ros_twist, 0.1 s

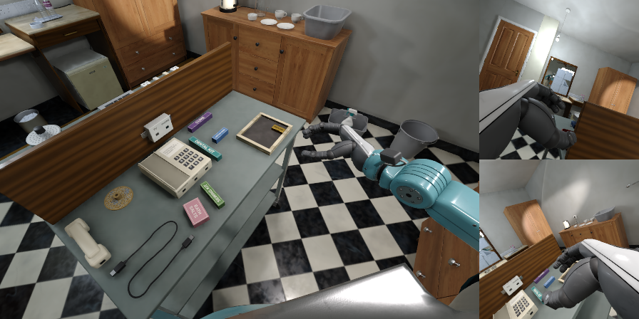R 412 -272 283, 46 81 -36, 88 -47 8, 47, tips 15 15 124, 24 75 125, 6 79 125. L 312 467 222, 89 -34 -29, -44 -82 -36, 47, tips 15 -15 124, 24 -75 125, 7 -79 125. Base. Camera 103 -20 653, 62 -16 -76, -26 -97 0

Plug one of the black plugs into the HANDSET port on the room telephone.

right_twist: {linear: {x: 0.033, y: 0.119, z: -0.072}, angular: {x: -0.66, y: 0.14, z: 0.79}}
right_gripper: {position: 0.029}
right_thumb: {thumb_x: 0.000, thumb_y: 0.028, thumb_z: 0.000}
right_index: {index_x: 0.000, index_y: -0.038, index_z: -0.001}
right_middle: {middle_x: 0.000, middle_y: -0.036, middle_z: 0.000}
left_twist: {linear: {x: 0.014, y: -0.086, z: -0.066}, angular: {x: 0.16, y: 0.47, z: -0.07}}
left_gripper: {position: 0.034}
left_thumb: {thumb_x: 0.000, thumb_y: -0.028, thumb_z: 0.000}
left_index: {index_x: 0.000, index_y: 0.018, index_z: -0.001}
left_middle: {middle_x: 0.006, middle_y: -0.034, middle_z: 0.000}
cmd_vel: {linear: {x: 0.000, y: 0.000}, angular: {z: 0.00}}
